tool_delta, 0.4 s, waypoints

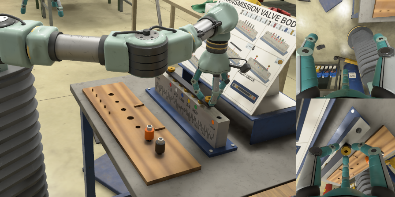R 204 505 956, 0 100 0, -84 0 -54, 37, tips 0 -27 146, 23 13 146, -23 13 147. L -369 364 1354, 0 100 0, 79 0 -61, 142, tips 0 82 147, 71 -41 147, -71 -41 147. Base. Camera 644, 2 48 88, 100 -4 0

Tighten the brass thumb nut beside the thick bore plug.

R500500500501499379499t500500500i500500500m500500500 L500500500500500500500
